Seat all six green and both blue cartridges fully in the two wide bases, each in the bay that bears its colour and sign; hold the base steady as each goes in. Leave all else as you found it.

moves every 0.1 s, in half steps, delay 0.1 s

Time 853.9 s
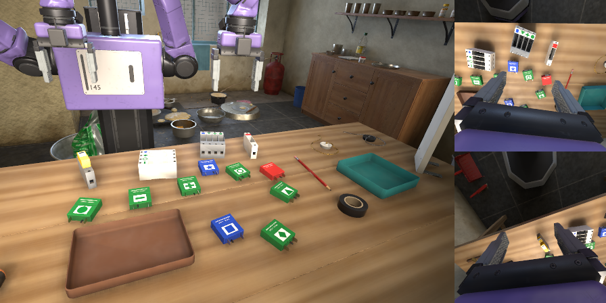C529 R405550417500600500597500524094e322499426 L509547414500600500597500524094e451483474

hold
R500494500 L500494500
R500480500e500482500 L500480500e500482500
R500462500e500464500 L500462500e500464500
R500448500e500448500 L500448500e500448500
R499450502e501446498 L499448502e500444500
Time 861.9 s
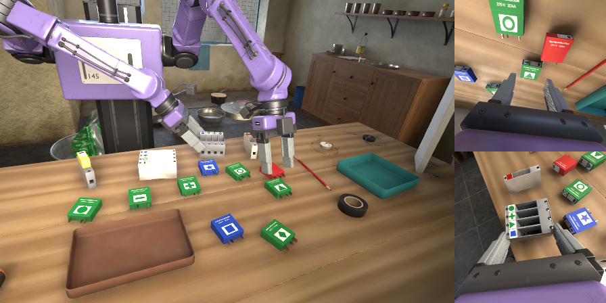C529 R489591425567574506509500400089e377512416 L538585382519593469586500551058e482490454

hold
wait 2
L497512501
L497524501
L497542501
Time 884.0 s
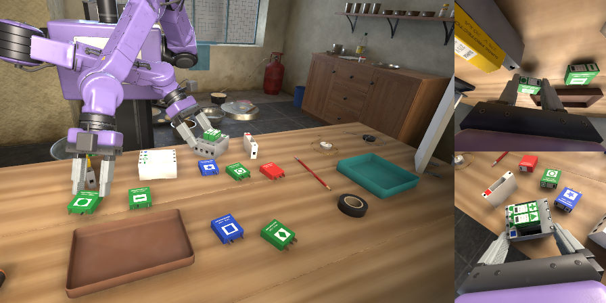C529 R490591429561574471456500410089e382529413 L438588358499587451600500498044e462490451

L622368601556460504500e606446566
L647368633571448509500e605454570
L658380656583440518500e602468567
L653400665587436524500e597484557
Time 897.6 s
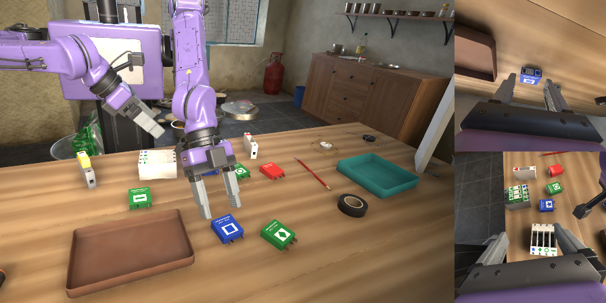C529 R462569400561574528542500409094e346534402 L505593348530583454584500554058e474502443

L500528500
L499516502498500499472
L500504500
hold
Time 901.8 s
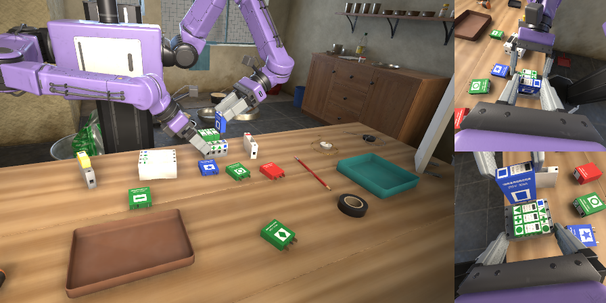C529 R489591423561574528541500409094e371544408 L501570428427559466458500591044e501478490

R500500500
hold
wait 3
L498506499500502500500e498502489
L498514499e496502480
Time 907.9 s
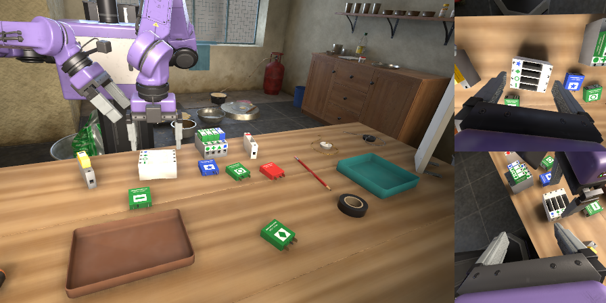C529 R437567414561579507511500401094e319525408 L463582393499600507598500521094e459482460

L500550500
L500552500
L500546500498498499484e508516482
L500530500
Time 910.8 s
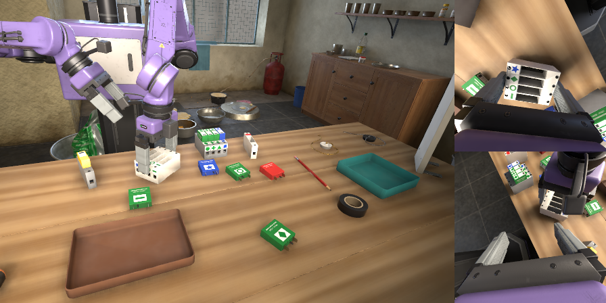C529 R437567414561579507511500401094e319525408 L463591393494600503544500590094e460484457

L504454501500502500464
L521462501498506495500
L546476503493512489500
L589488505486524478500
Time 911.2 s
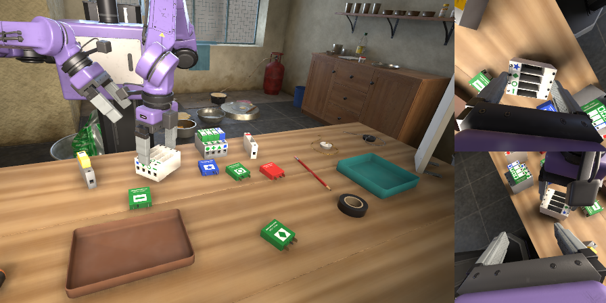C529 R437567414561579507511500401094e319525408 L464585393495600503545500589090e460481460

L630494509479536468500
L661496513473544461500
R506500502500502500500 L673500513469548460500
R535502503505514504500 L675502514465548460500
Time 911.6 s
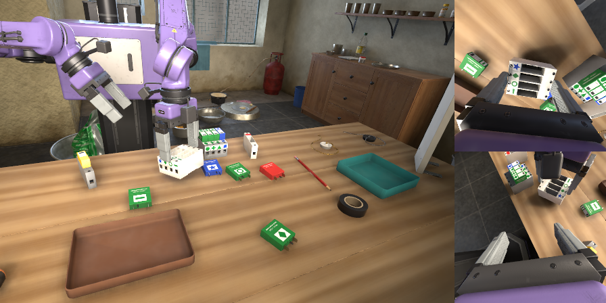C529 R437567414561579507511500401094e319525408 L484584395511599491561501579090e463478465

R568510500510530508500 L669506513466546465500
R598532472511556512500 L636506511469536473500
R607556440506576513500 L598506510479526480500
R587568405497582508500 L553504506
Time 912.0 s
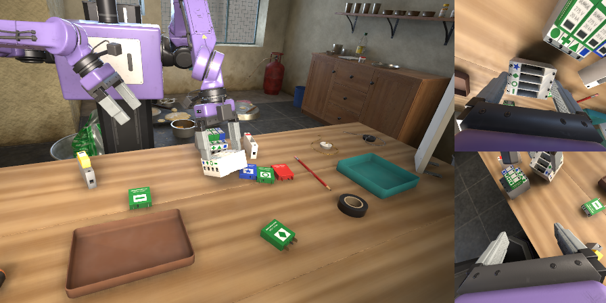C529 R447570412558582500493505400094e334522405 L509585397524592470578500562090e471476469

R555564390490576503500 L525504502
R527544410488552498500 L508506501499502497500
hold
hold
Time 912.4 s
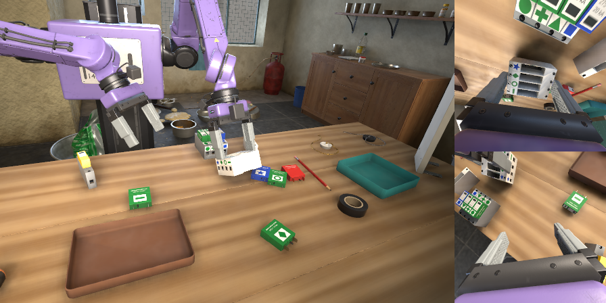C529 R456579398551583477457501410094e346521404 L513585397526590465581500559090e473476470

hold
L502504501500500500500
hold
hold
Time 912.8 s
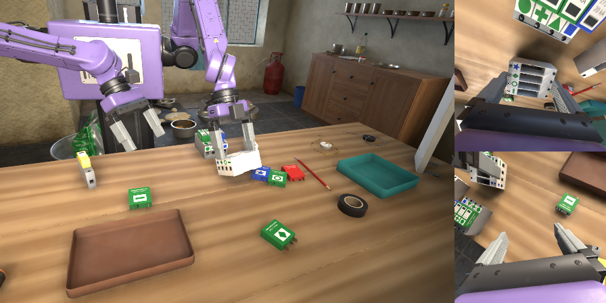C529 R457580396551582474455500411094e346521404 L513585397526590465581500559090e473476470

hold
R503500499
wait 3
R502484501 L498500499
R499466504500498500500 L490494499
R484442516500488500500 L469492498
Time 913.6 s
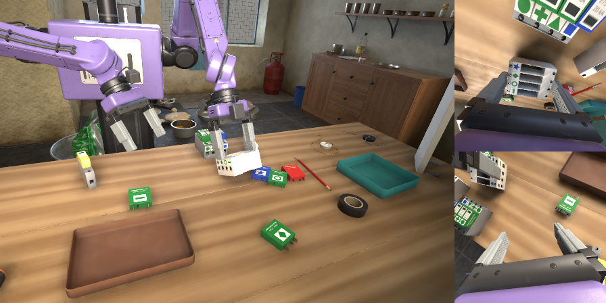C529 R457578396551582474455500411094e346520405 L513585397526590465581500559090e473476470

R464430532499470497500 L444490496500498500500
R431438561499444496500 L418490493500492500500
R406456584498422493500 L399492493504486501500
R399478590498416493500 L389498491510478508500
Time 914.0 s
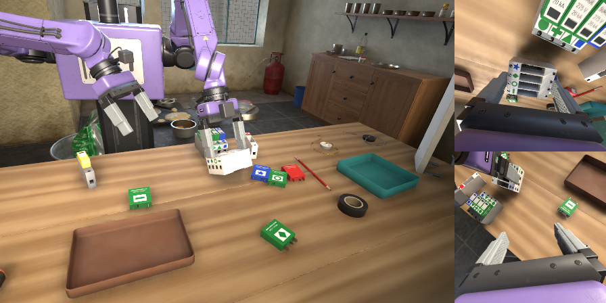C529 R449568404557581486477500403094e334519406 L503584396527590466579500562090e464475469

R411492580500426494500 L385500490518470517500
R444498553499450496500 L388504489525466526500e469516479
R473502531501472498500 L389506490529464531500e503516473
R492502512 L391508492529464533500e521518469
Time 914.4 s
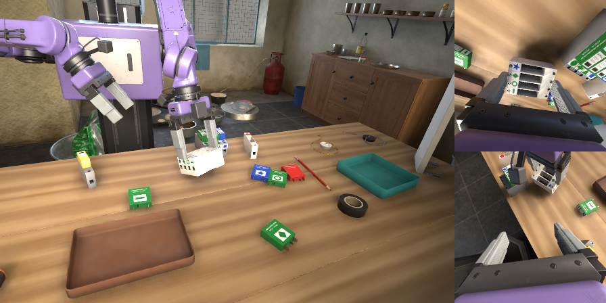C529 R437567413561579505509499400094e320524408 L485584394521596481567500574090e455478466

L392508495528464535500
L400508495526466534500
L410508497522468533500
L435508499516476527500
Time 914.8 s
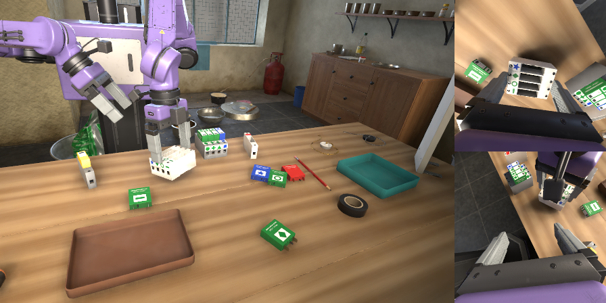C529 R437567414561579506511500401094e320524408 L469586393505600498552499585090e459481461

L458510498509482518500
L479508499
L491508501
hold
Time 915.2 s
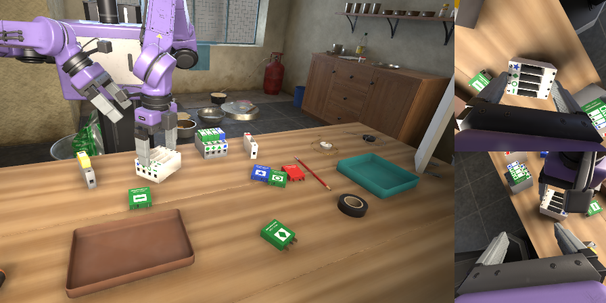C529 R437567414561579506511500401094e320524408 L463587393497600502545499589090e460482459

L499504502502500501510
hold
L500502500
hold
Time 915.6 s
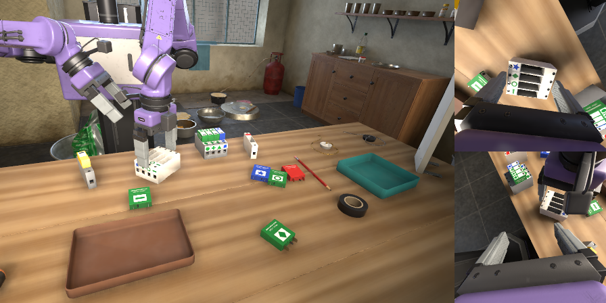C529 R437567414561579506511500401094e320524408 L463588393497600503545499589094e460483459

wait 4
R497500501
hold
hold
hold
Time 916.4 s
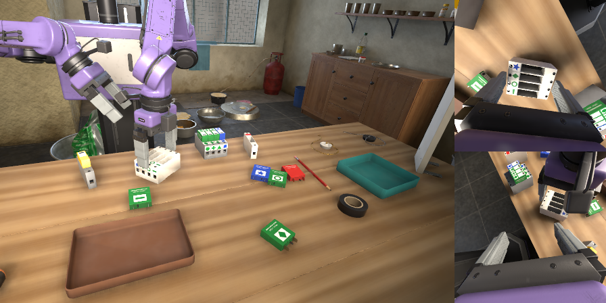C529 R437567414561579506511500401094e319524408 L463588393497600503545499589094e461483459

R500500500
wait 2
L500492500
L502486501
L511478499498498499500
L527474496
L566480493498494499500
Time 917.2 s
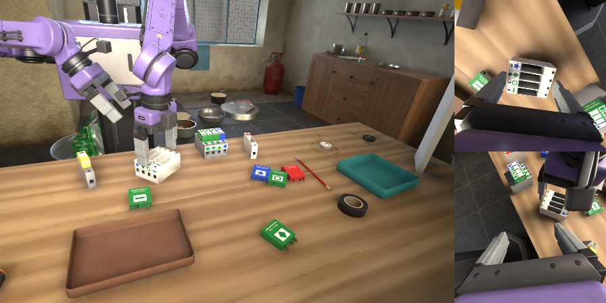C529 R437567414561579506511500401094e319524408 L464586393497600503545499589094e461482460

L606488486498492499500
L648496483498488499500
L676500480499486497500
L689502478499486497500
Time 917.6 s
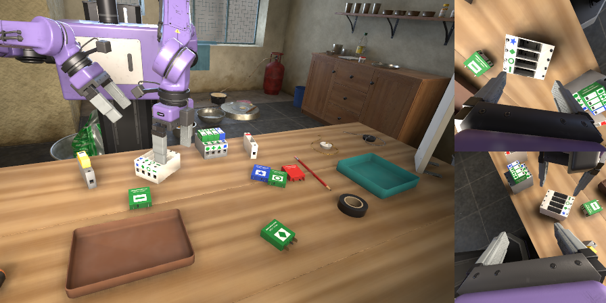C529 R437567414561579506511500401094e319524408 L480584391497600501541500591094e470483459

L694504478499486497500
L696508478497486497500
L693512480498486495500
L684512481498486495500
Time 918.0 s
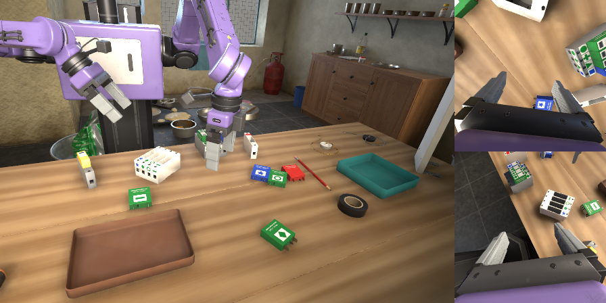C529 R437567414561579506511500401094e319524408 L510584388498600501534500594094e485490455

L665512482499486496500
L623510485
L581508492499494497500
L540504495
